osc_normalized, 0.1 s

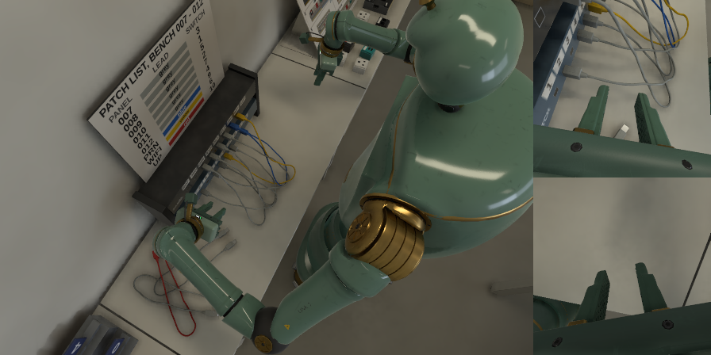R 376 -298 156, 16 8 -98, 42 -91 0, 33. L 444 256 129, 1 -71 -71, -100 -3 1, 33. Base. Camera 165 437 998, 21 -35 -91, -88 -47 -2

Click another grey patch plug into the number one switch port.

[0.000, 0.000, 0.000, 0.000, 0.000, 0.000, 0.41, -0.011, 0.059, -0.059, -0.006, 0.001, -0.114, 0.41, 0.000, 0.000, 0.000]
